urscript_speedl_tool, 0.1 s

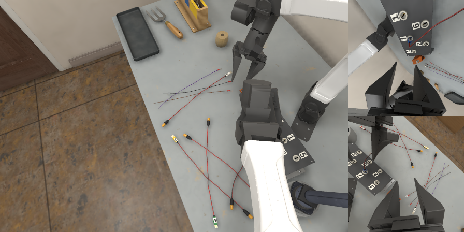R 152 565 392, -34 82 -45, -93 -24 27, 40. L 220 595 277, 46 63 63, -87 47 16, 45. Camera 746, -8 89 44, 100 9 0

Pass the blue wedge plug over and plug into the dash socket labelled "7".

halt
